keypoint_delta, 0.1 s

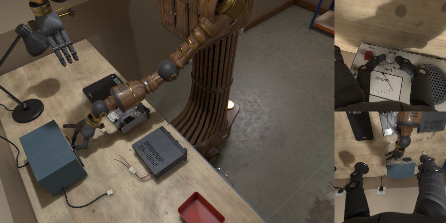R -427 511 754, 0 100 0, 60 0 -80, 126, tips 0 -75 145, 23 74 147, 0 74 147, -23 74 147. L -505 949 633, -65 70 -28, 54 17 -83, 21, tips 0 21 144, 23 -103 128, 0 -17 149, -23 -103 128. Camera 1147, -6 76 65, 100 8 0

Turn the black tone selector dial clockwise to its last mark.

R500500500 L491498513509497488525510464t500495498i500500500m500511497r500500500
